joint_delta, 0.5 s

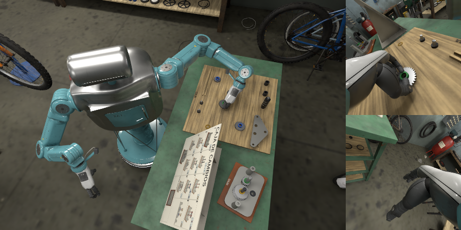R joints 31 42 -22 144 31 -107 48, 425 -226 17, -10 0 -100, 100 0 -10, 96, tips 15 -12 123, 21 106 124, 4 106 125. L joints 116 135 -107 101 119 -82 -72, 187 537 13, -13 -16 -98, -78 62 0, 8, tips 18 -29 106, 18 -61 107, 7 -43 73. Torso joints 170. Base. Camera 741 138 1026, -49 8 -87, 26 96 -6

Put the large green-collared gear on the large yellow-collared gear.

R500500501500500500500500 L495501512504504494505492t502481490i504518489m500500494 B500500500
